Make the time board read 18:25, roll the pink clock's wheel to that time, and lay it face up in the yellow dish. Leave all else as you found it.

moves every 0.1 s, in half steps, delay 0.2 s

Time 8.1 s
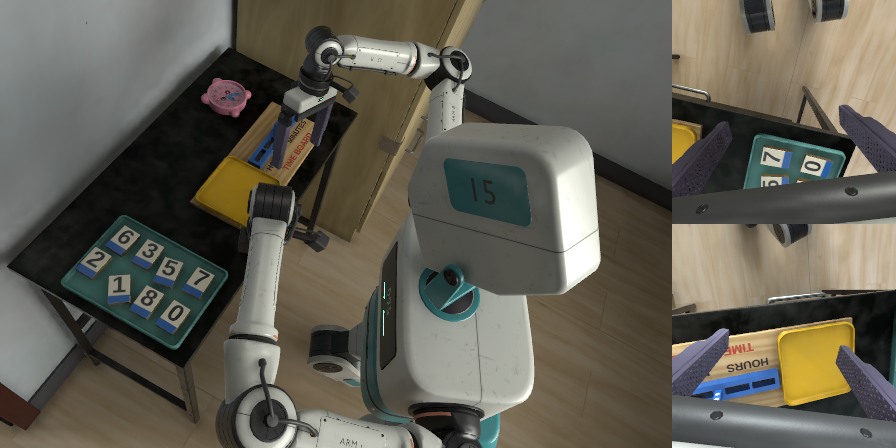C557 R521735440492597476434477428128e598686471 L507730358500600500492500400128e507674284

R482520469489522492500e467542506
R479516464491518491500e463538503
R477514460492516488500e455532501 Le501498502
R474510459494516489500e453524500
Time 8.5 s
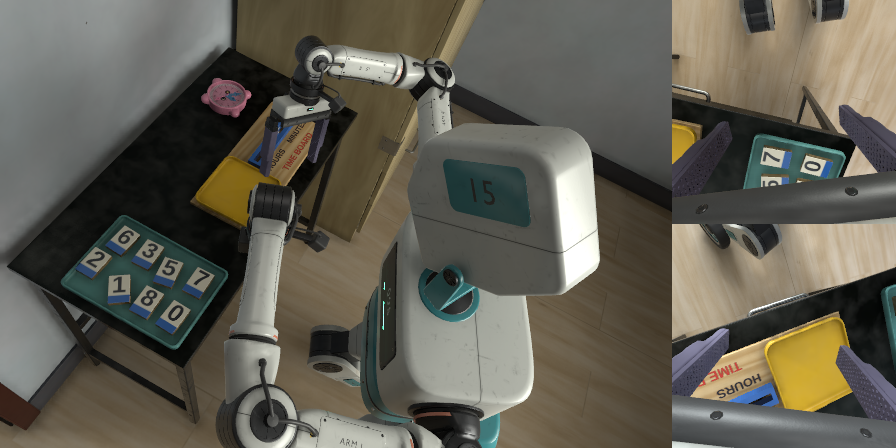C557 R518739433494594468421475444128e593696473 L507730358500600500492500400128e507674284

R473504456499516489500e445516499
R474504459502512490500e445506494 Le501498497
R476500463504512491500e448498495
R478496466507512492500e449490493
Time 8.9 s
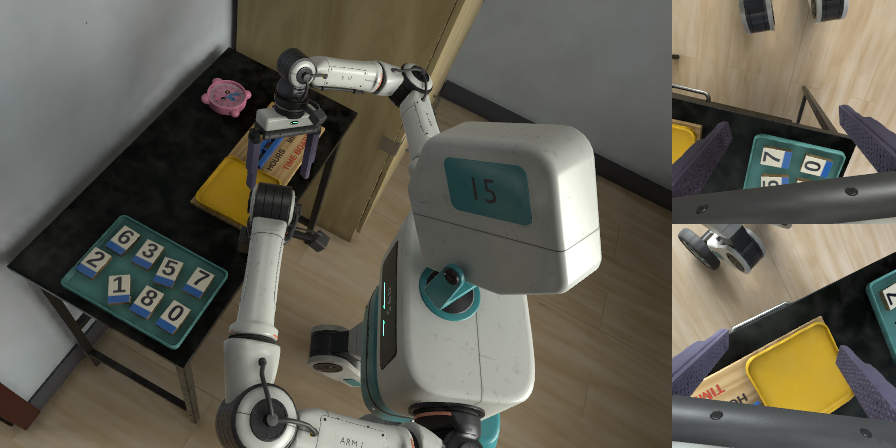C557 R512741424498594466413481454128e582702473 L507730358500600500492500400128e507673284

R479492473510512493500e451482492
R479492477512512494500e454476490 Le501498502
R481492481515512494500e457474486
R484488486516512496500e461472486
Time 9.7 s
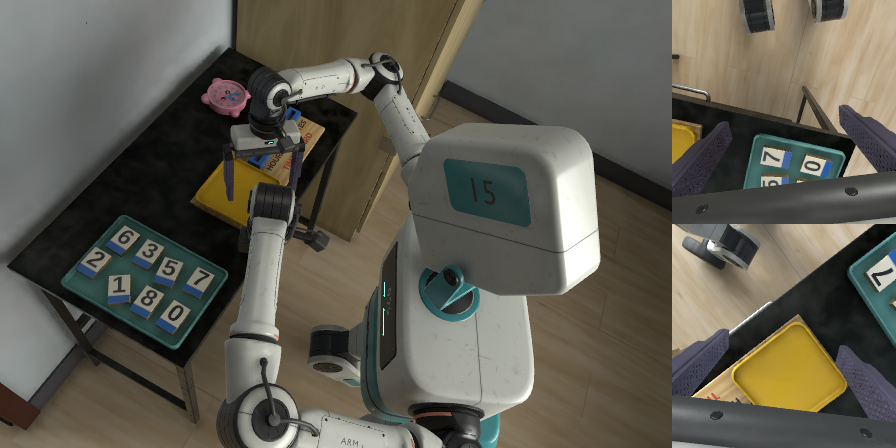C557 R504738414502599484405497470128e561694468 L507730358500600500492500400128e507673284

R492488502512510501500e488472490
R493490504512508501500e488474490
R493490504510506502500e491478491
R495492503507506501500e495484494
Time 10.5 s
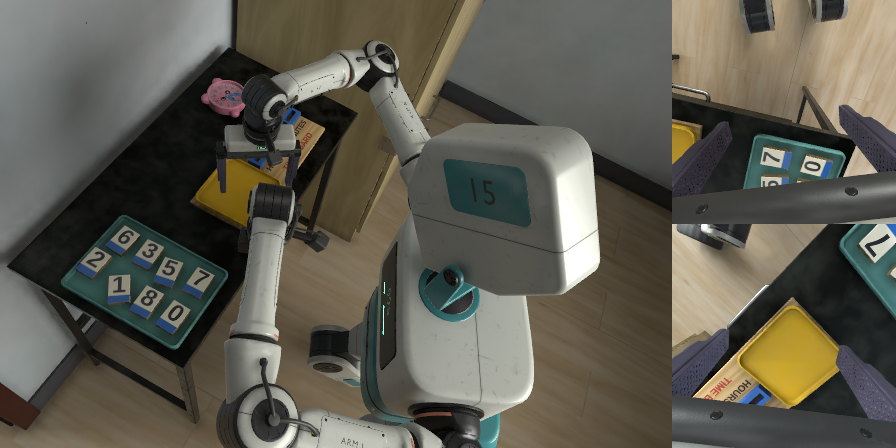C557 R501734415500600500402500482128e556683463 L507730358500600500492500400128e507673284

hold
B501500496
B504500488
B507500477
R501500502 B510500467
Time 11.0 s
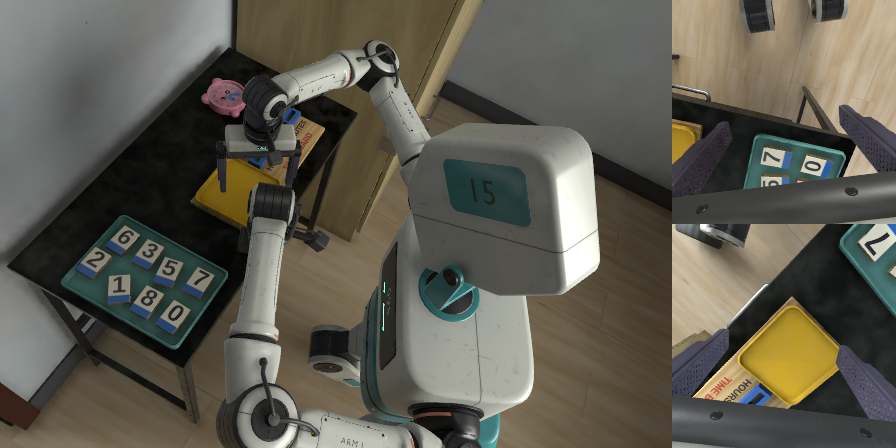C557 R501734415500600500402500482128e556683464 L507730359500600500492500400128e507673284

L501500502 B513499457
R501500502 B516499448
B519499440
B521499434
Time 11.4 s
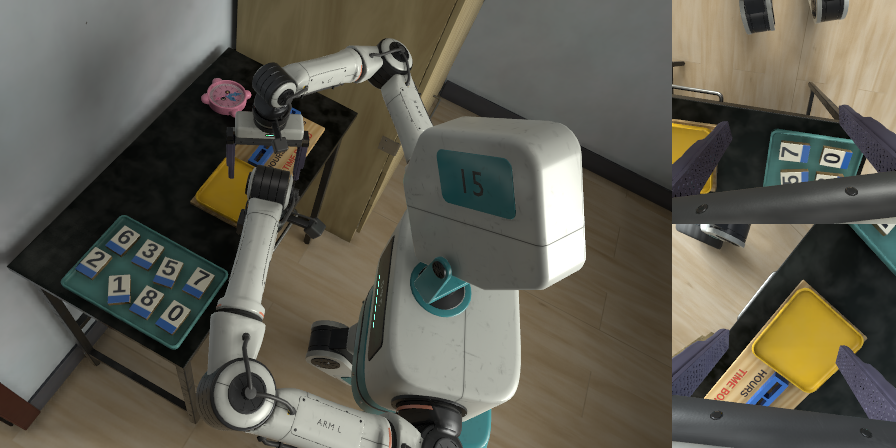C557 R505733425500600500400500492128e565683468 L506730368500600500482500402128e498673294

B522499429
L501500502 B522498426
B523498424
B524498424
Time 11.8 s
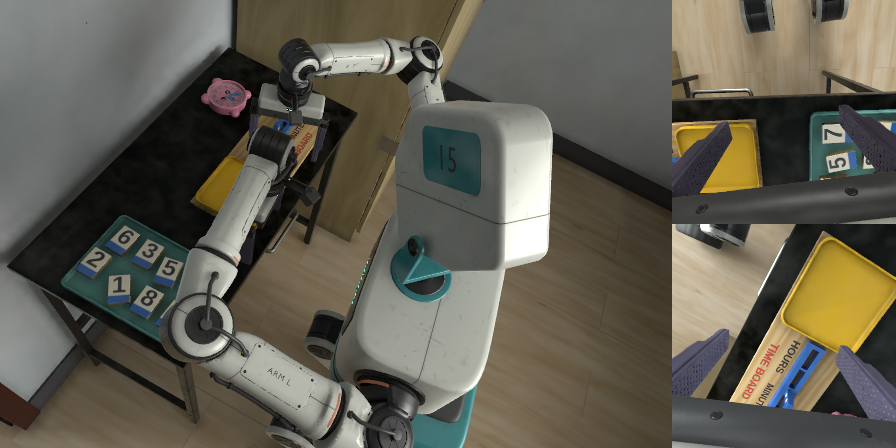C557 R516734443500600500401500512128e584683473 L505730387500600500463500407128e483673316

B523499425
B522499428
R502500499 B521499432
B519499438
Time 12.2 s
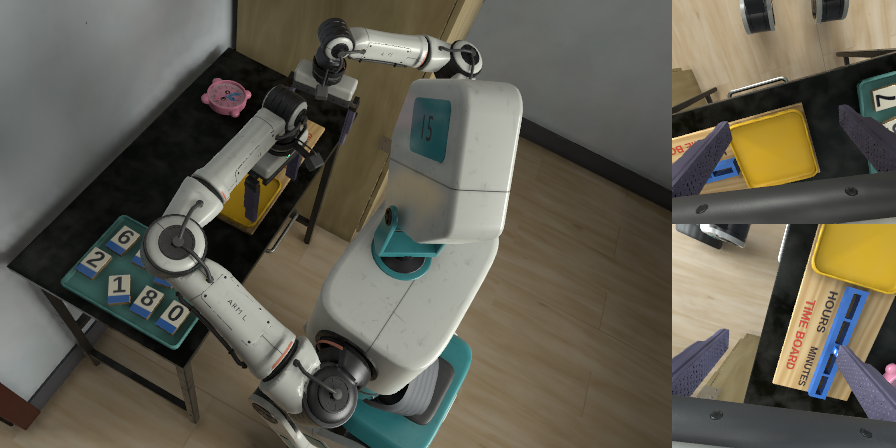C557 R534734461500600500406500535128e607683474 L510730410500600500442500419128e472673346

B517499445
B514499453
B511499462
L499500498 B508500472
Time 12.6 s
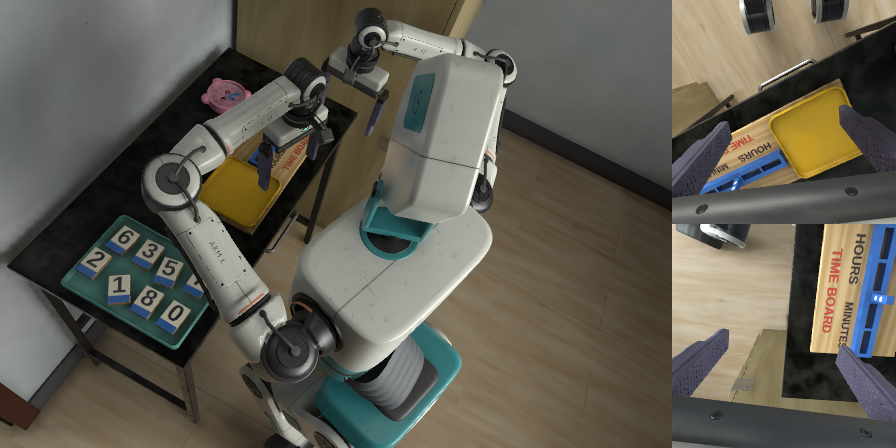C557 R552734473500600500415500553128e625683471 L518730427500600500427500432128e468673372

R497500499 B505500483
L497500499
hold
hold
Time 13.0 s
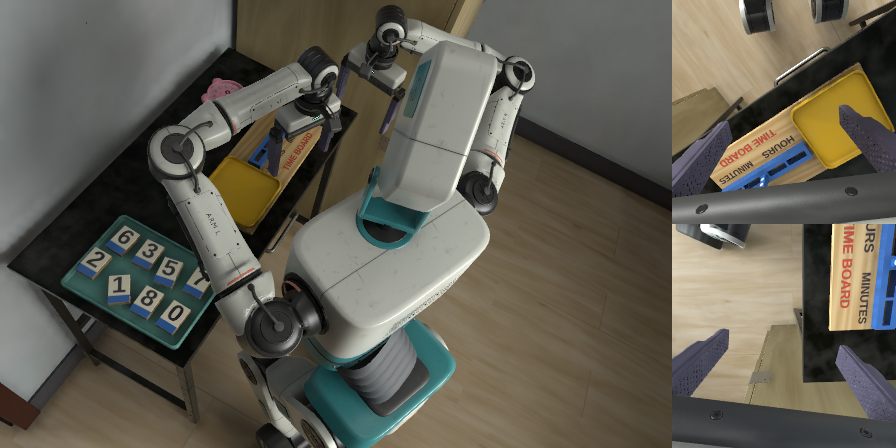C557 R561734477500600500420500561128e634683468 L523730434500600500421500439128e468673383

hold
hold
R485502501500498500460 L491502491500490500460
R465504502500496500460 L478506480500478500460
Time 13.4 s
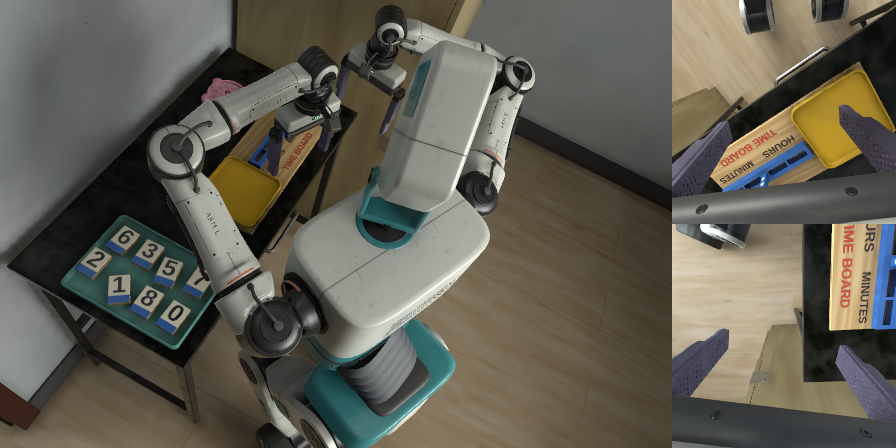C557 R560734476500600500420500561128e634683469 L523730434500600500421500439128e468673383

R439506504500494500460 L458514463500460500460
R418508506500492500500 L440520445500442500500
R404510507500490500460 L430522435500432500500
R400510507501488502460 L428524431497426499460
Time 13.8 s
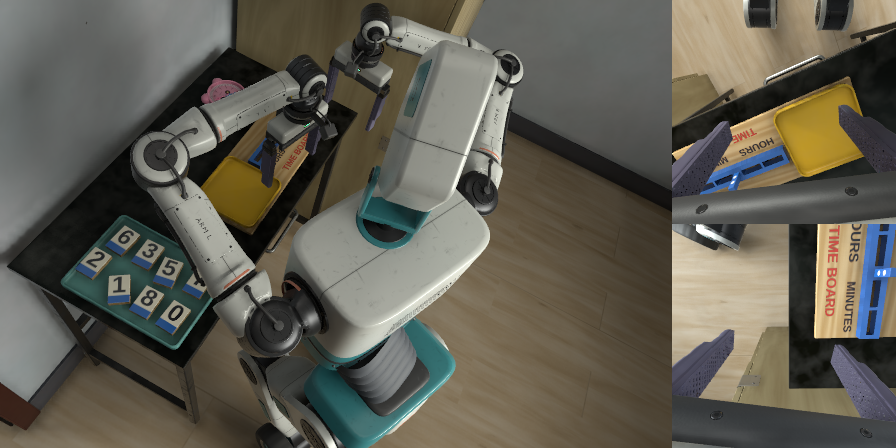C557 R551735477500600500418500558105e626682471 L516733428500600500438500422116e462673379

R400512507501488502462 L426524430497424499461e442500418
R401510508501490502500 L426524430498426501500
R403510508501490502500 L426524430498426501500
R409510507501490502500 L426524430500424500500
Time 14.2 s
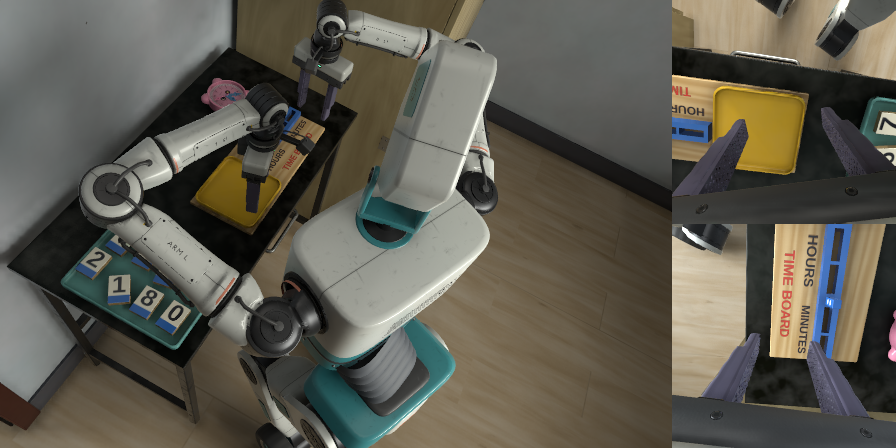C557 R528737479501600499414501550050e605681473 L500738412500600500490500401088e448673362

R429508505503492501500 L426524430500424500500
R451504505503494501500 L426524430498426501500e473516399
R477502503 L427524432498426501500e481520397
R494502501 L427524432498426501500e489524395
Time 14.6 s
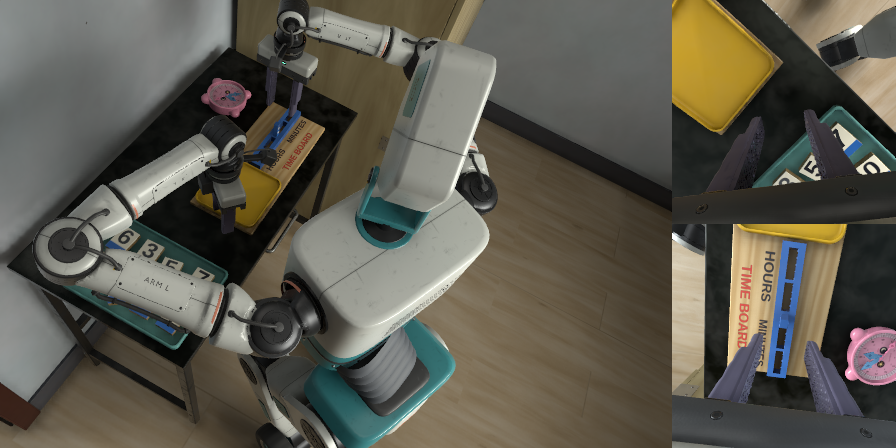C557 R510739480501600500410501544050e585681471 L483744396500600501547501411049e438677339

L427524432497426499500
L430526435498430501500
L446532447498444501500
L464536465498462501500
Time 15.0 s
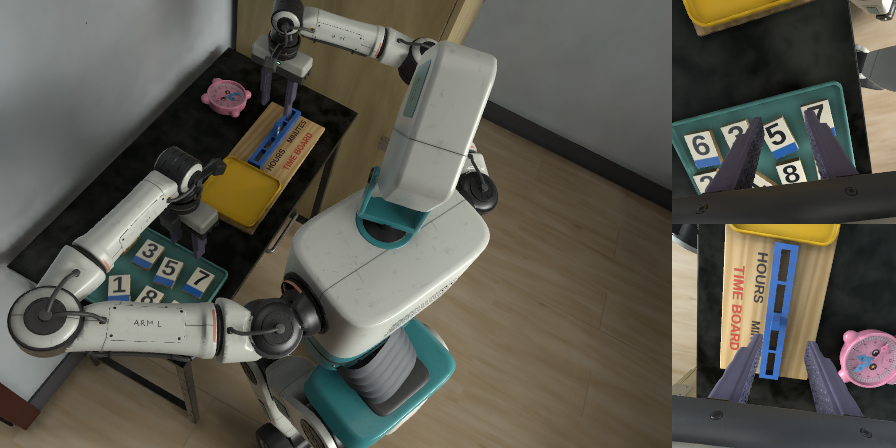C557 R509739480500600500410500544050e582682470 L467749381501600500587499451049e435683315

L480534483499480503500
L493524495
L499512498
L500504500
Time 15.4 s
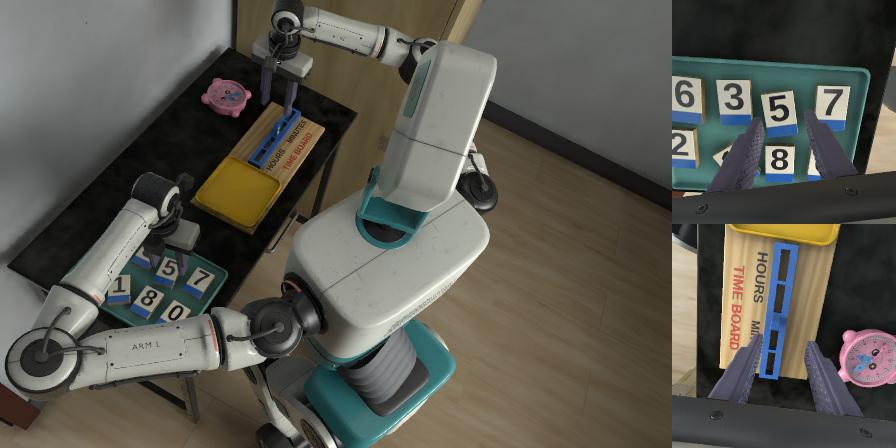C557 R509739480500600500410500544050e583682470 L460757374500600500597500475049e436689303

hold
hold
L497504499
L495512496500502500500
L492516493
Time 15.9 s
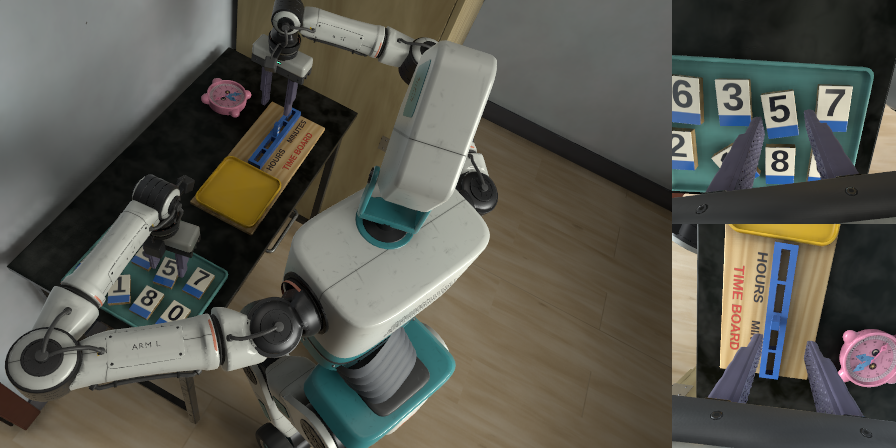C557 R509739480500600500410500544050e583682470 L460758374500600500597500474049e436690303

L492518493500502500500
L495522496
L499524498
L500520500
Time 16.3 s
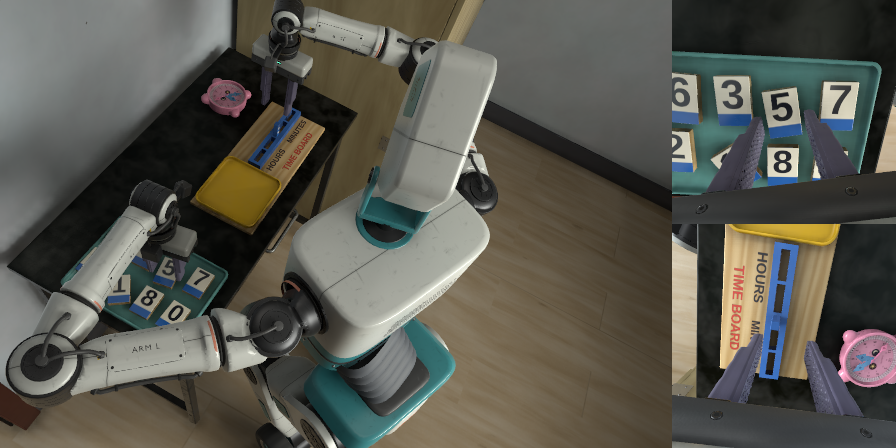C557 R509739480500600500410500544050e583682470 L458761373500600500596500473049e437691301

L501514502
hold
L500502500
hold
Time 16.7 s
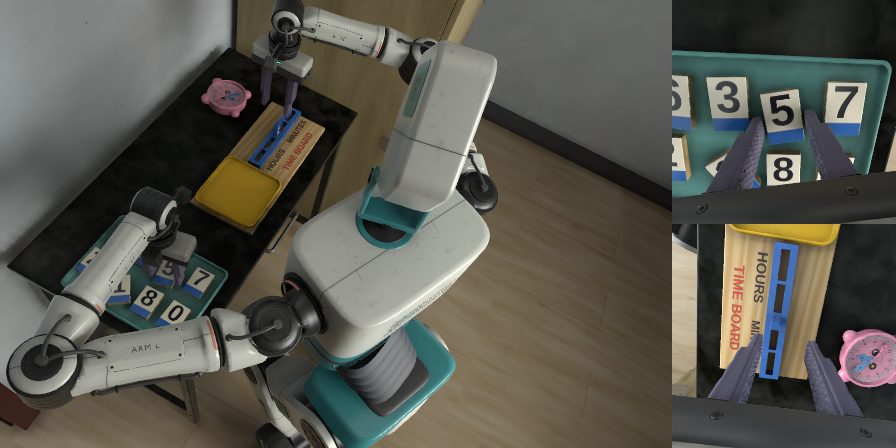C557 R509739480500600500410500544050e583682470 L458765373500600500596500473049e436693301

hold
R500500500500500500484 L500500500500500500460
L500500500500500500460
L500500500500500500460
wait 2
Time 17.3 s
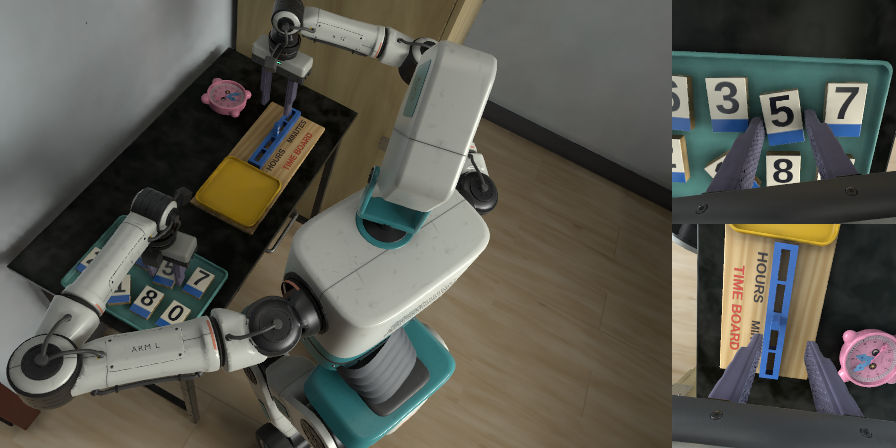C557 R509739480500600500410500544049e583682470 L458766373500600500596500473049e436693301

L500500500500500500490
R499498498498502501500 L500498500500500500490
R494496489496512505500 L500490500502500499490
R489494479492524506500e507494501 L502478504501502497500
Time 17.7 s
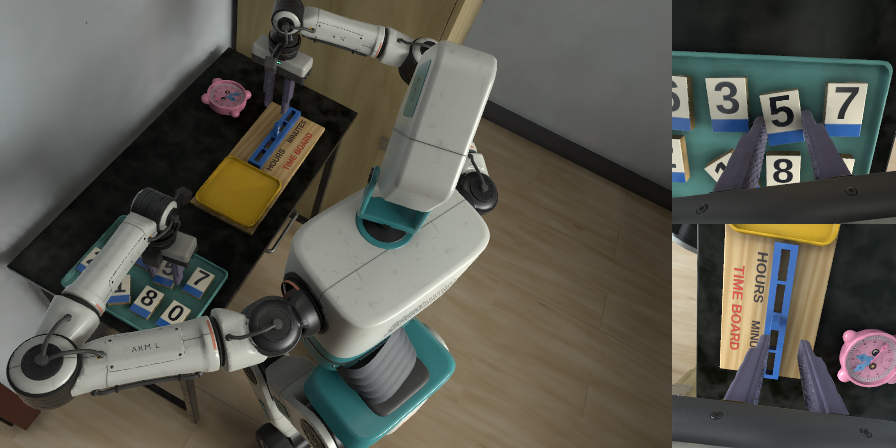C557 R509739480500600500410500544034e583682470 L458766373500600500596500473041e436693301

R482490460485544510500e510494502 L508466520505508493500
R473486444481564515500 L515458542511514487500
R470484437476574515500 L526454568520522478500
R468482433471576513500 L534454588528530472500e495488521
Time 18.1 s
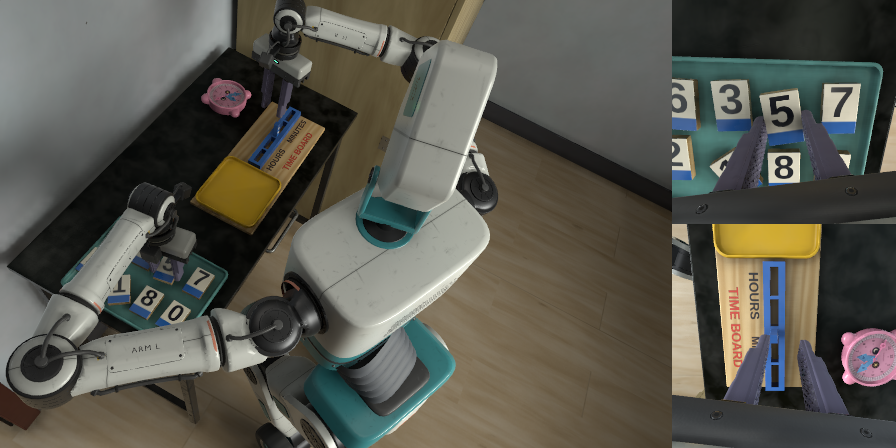C557 R506738475495600494421499561034e584681470 L459761375502600502595498470041e437692301

R468482433465576511500 L536456596533534472500e494490523
R468480433462576509500 L538456600537534472500e494496528
R470480432458574506500 L540456599540532473500e493506531
R470482432454570503500 L537454598542530476500
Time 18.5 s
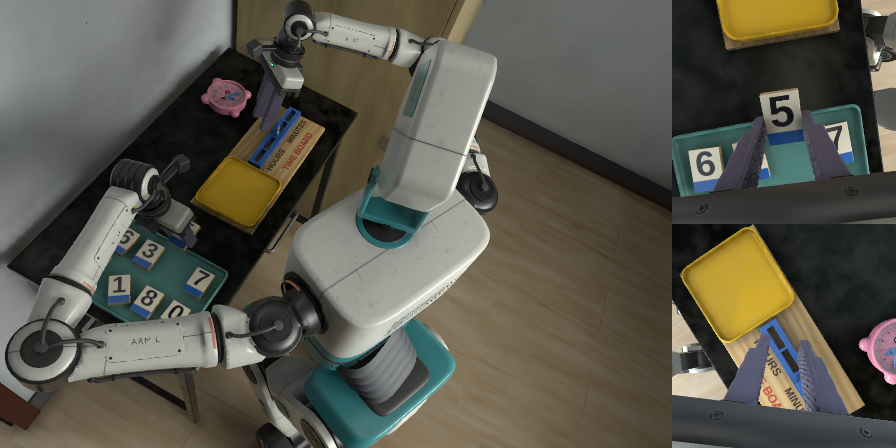C557 R499734460477595481466511594034e589682472 L466751393523596518585489449041e435689307

R469482435453568500500 L534456593541528479500
R469480435449568497500 L531460583537524481500
R469478435448564495500 L521470559528516485500
R470482437448558495500 L513482534518508491500
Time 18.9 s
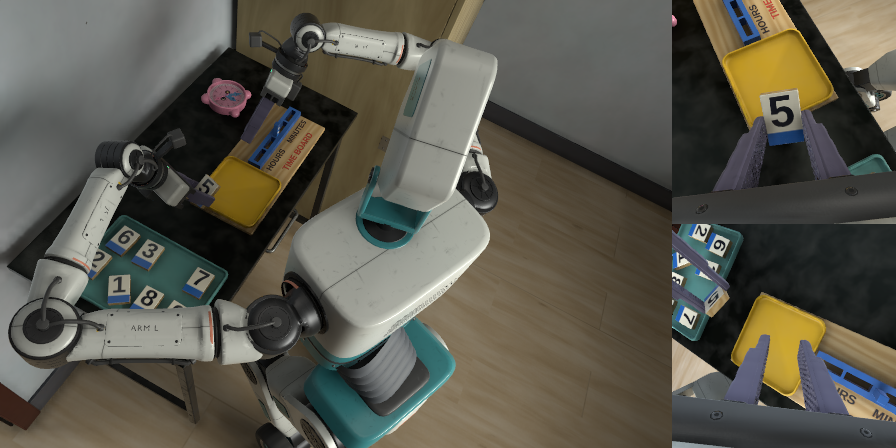C557 R492730445460586467518542589034e593683473 L474741414547581536568493427041e434691315

R468498442457544495500e500502500 L506492515509504495500
R465514455471530497500
R466524466486516498500
R473530474
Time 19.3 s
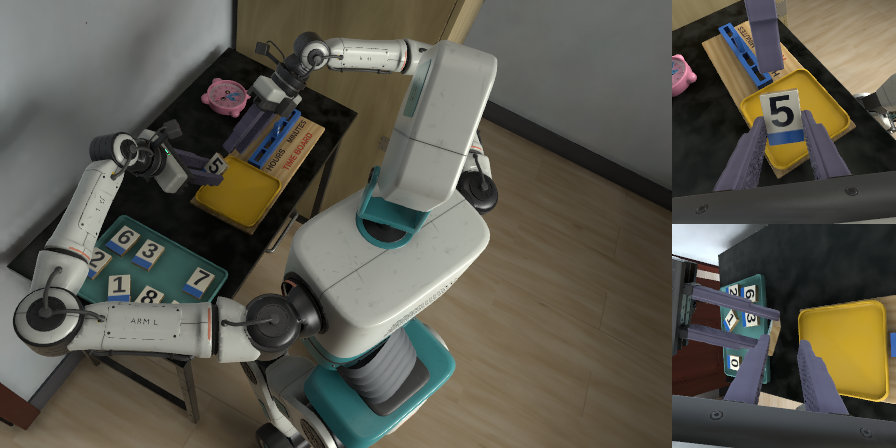C557 R486727431447573457552568552034e595684473 L478736423556571544562500421041e433694319

R481524485
R489514492
R496506497
hold
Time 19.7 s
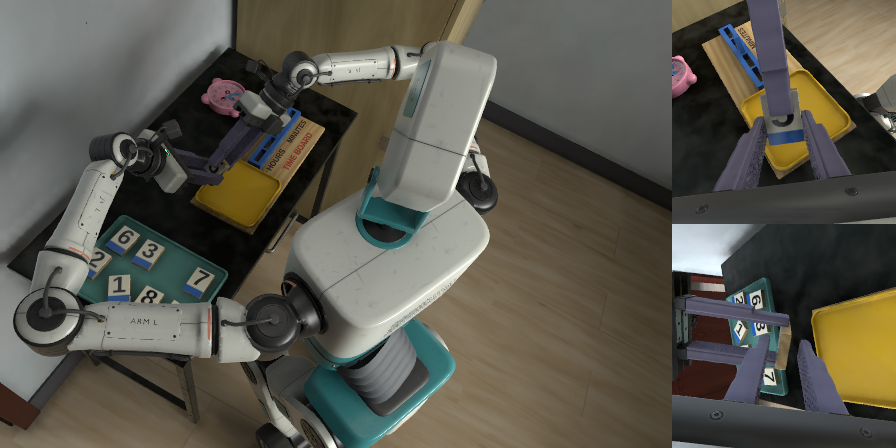C557 R479733425445571456556570544034e590685473 L477736423556570544562500421041e433694319

hold
R500500500500500500466
hold
hold
hold
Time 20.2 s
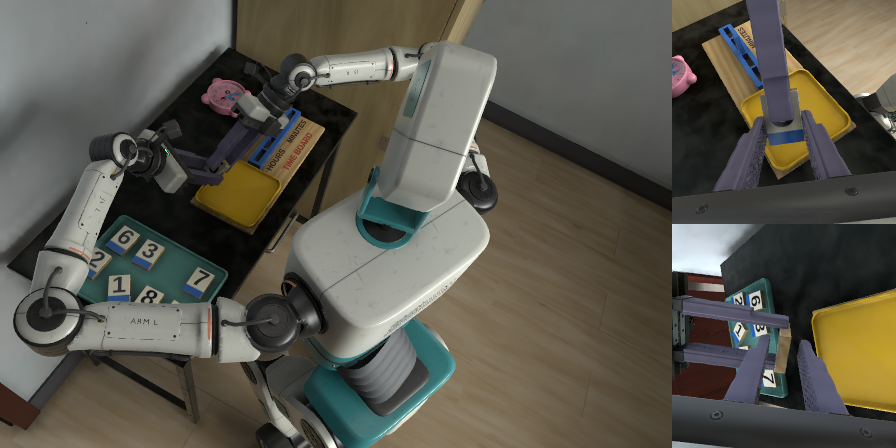C557 R479733424445571456556570544034e589686472 L477736423556571543562500421041e433694319

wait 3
L500498500
hold
hold
L500498500500500500510
L500498500500500500508
hold
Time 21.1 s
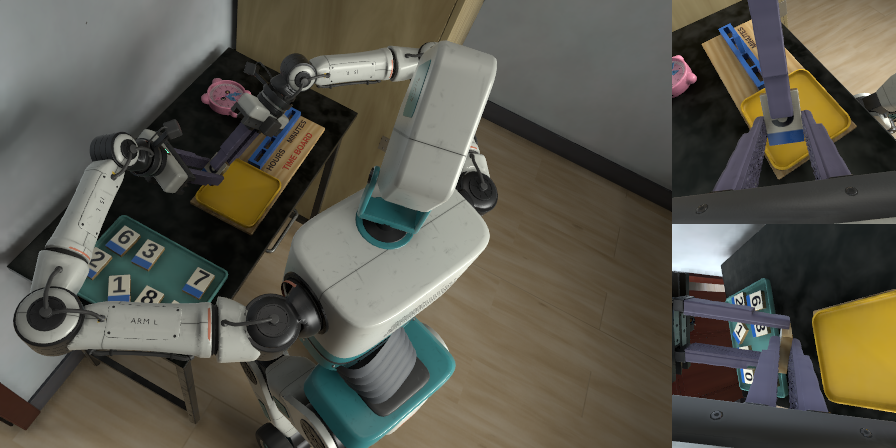C557 R479733424444571456555571544011e589686473 L478736423556571543562500421041e433694319

hold
hold
hold
R502496504 L496500497
R507494510503498501500 L491496491498500501500
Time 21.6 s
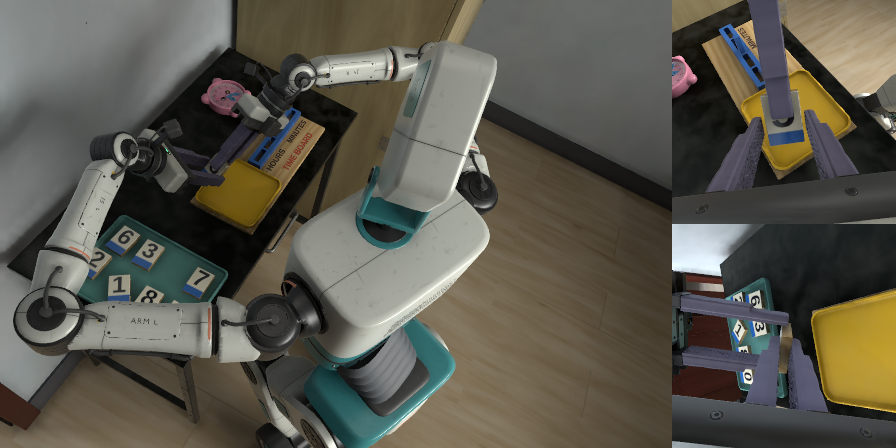C557 R479734424445571456556570544011e589686472 L478736423556571544562500421049e433694319

R516492526513488503500 L476496479494498505500
R527494547526472502500 L455500465487494509500
R536498569538458503500 L436510450480490513500e504482473
R540504583547446505500 L420524438473486518500
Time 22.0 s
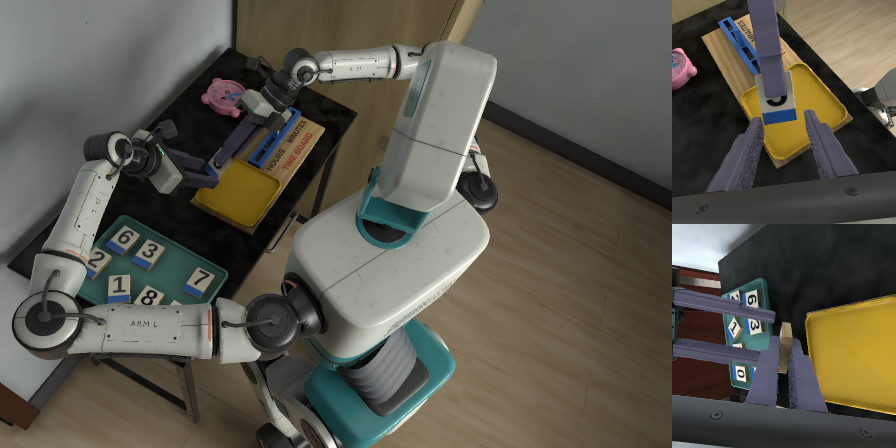C557 R481732429447573458551568553011e591685473 L473735420553574542563499422049e433693318

R544508590552438505500 L413532432469484523500
R543508592551434503500 L411534429467484524500
R542506595547432500500 L410532430470482525500
R544506594546430497500 L411532429471482526500
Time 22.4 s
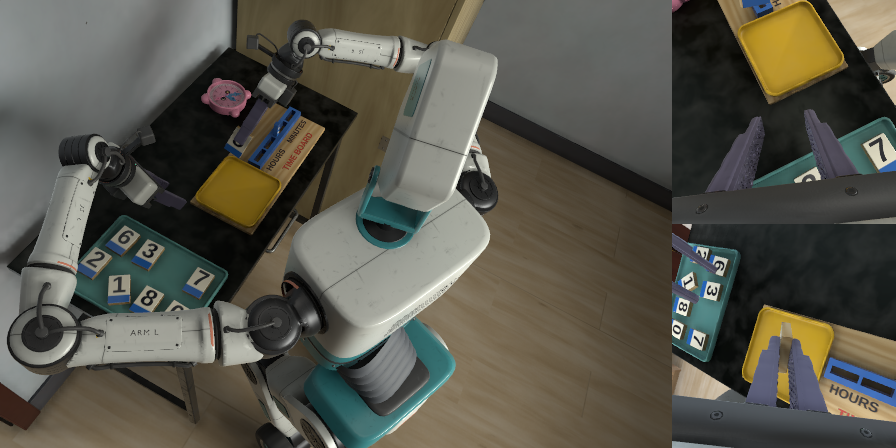C557 R491733448460585467518543589011e592685473 L456741406538588530572493430049e434691312

R543506592542428494500 L409530428471482526500e505488484
R544506594539426493500 L409528428472482528500e504492487
R544506594536424491500 L416530433475482526500e503502487
R542506595532422488500 L429536442480484522500e502504490
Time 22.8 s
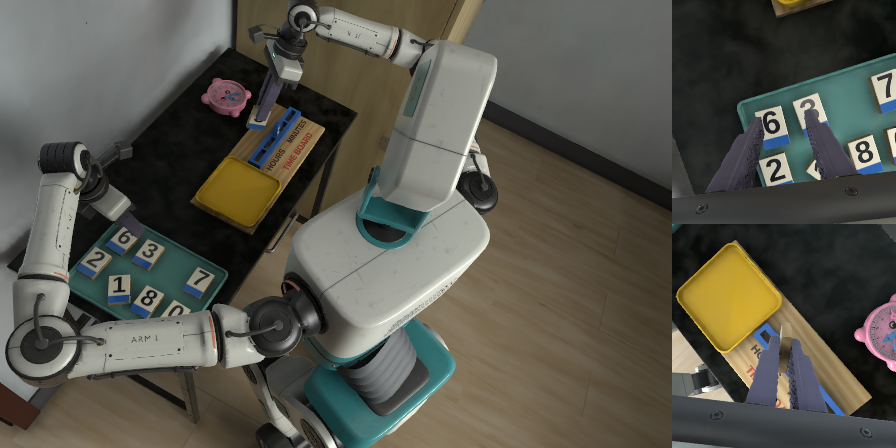C557 R500734469477595480467512594011e590683472 L436747390517598514582494443049e435689307

R542508591528426485500 L448538460484490517500
R543512579524434485500 L471536479492494511500
R542522555519448488500 L491528491
R541536526512468492500 L496514497499500503500
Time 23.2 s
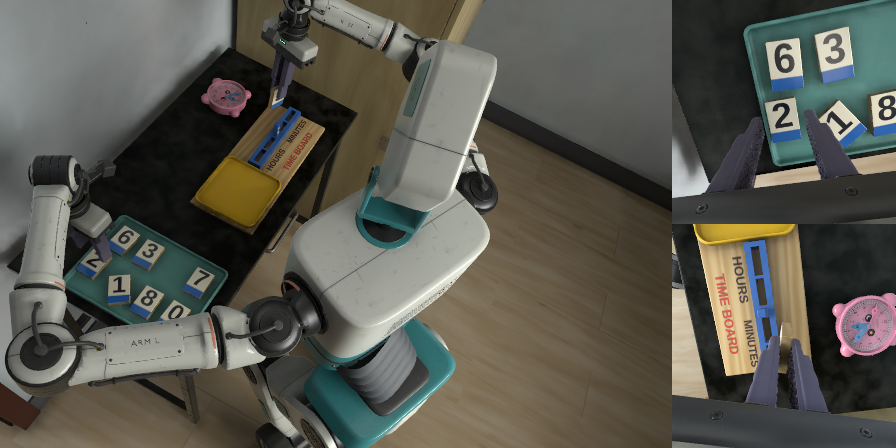C557 R510736489494600494422499562011e585682471 L422755379502600501588499452049e436690305

R532544506504486495500 L500506500
R522544495
R512538494
R507526496
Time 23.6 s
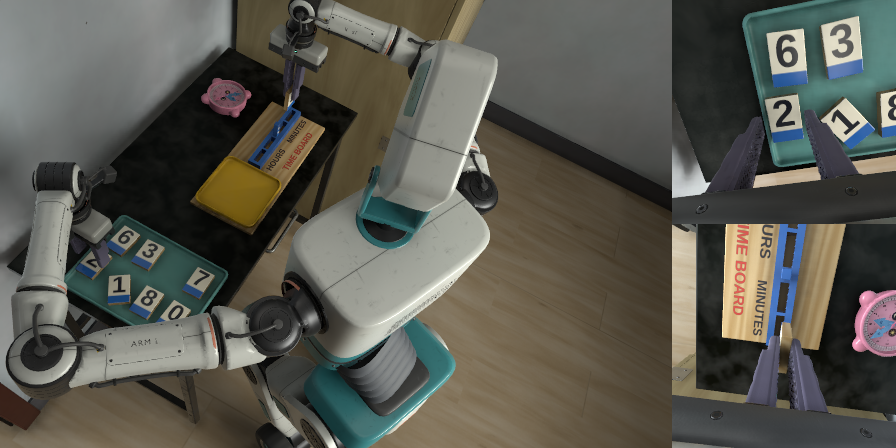C557 R518744494500600500410500544011e589684472 L421758378500600500588500453049e436691304

R502514499
hold
hold
hold
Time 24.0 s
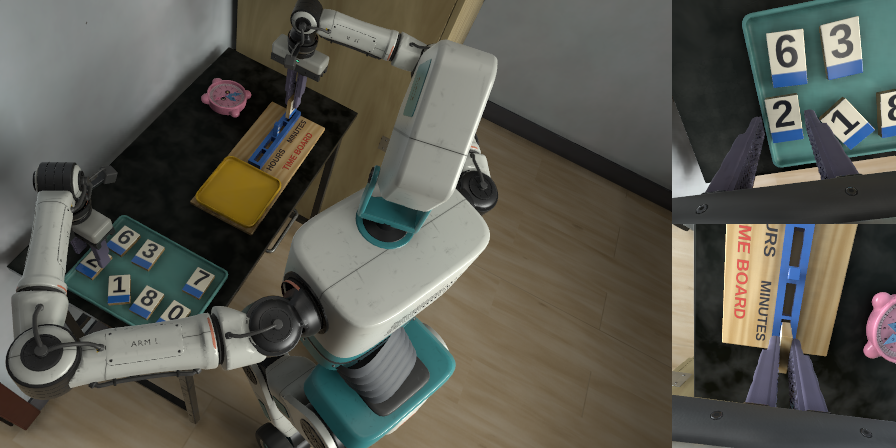C557 R519749494500600500410500544011e591687473 L421758378500600500588500453049e436691304

R499500498 L500504500500500500463
R499502498 L500510500
R499506498 L499514498
R499512498 L499514498
R500518500 L500514500
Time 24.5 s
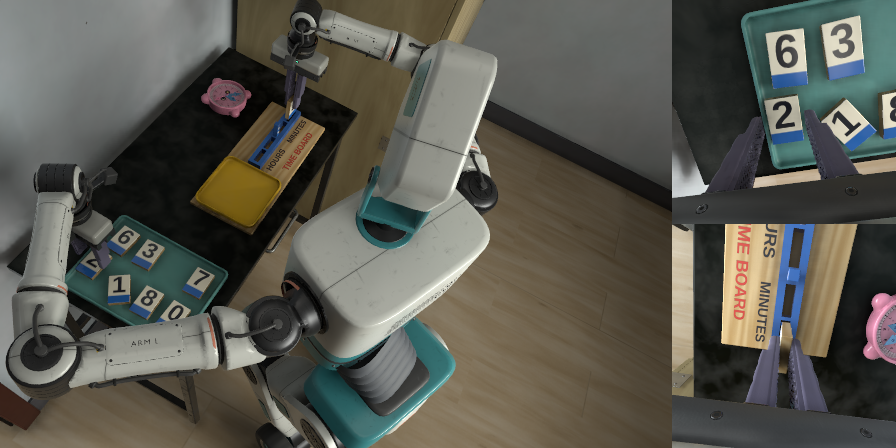C557 R519749493500600500410500544011e591687473 L421760378500600500588500453049e436692304

R501522502 L500514500
R500522500e504502500 L500512500
R500518500 L503510501
R500508500 L507504501
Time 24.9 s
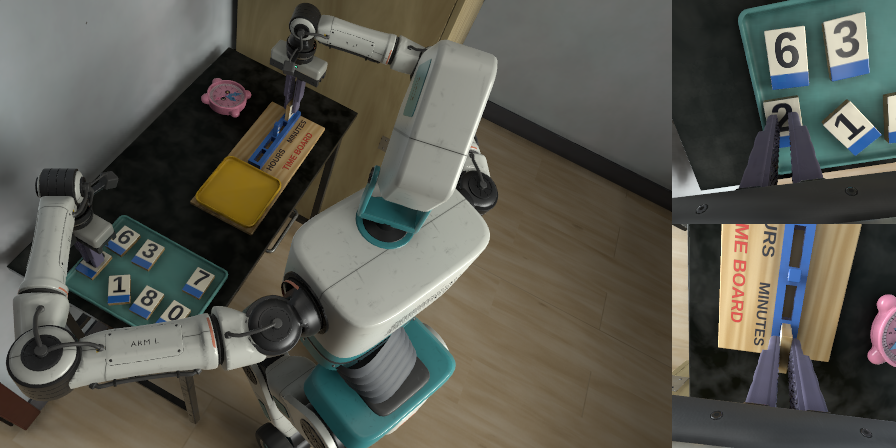C557 R519753493500600500410500544011e591689474 L421763378500600500588500453012e436692304

R500504500 L514504502
L516504501
L516504501
L513502500
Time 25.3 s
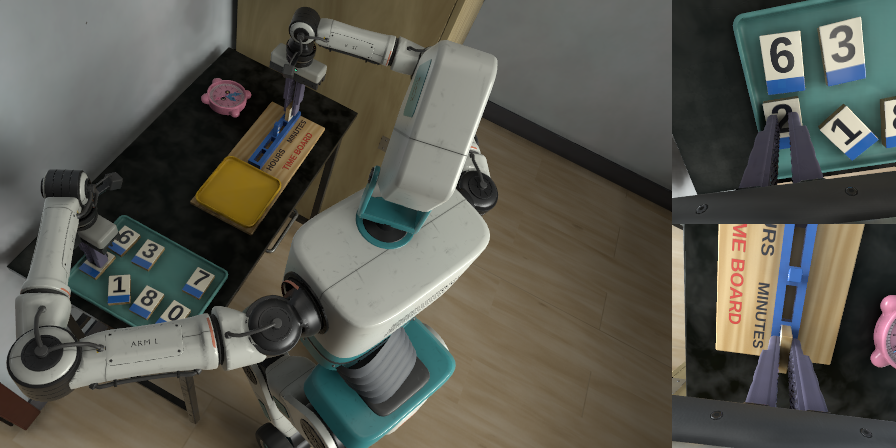C557 R519755493500600500410500544011e592689474 L423763378500600500588500453012e436693304

L509498500
L504490500
L500482500
L500486500
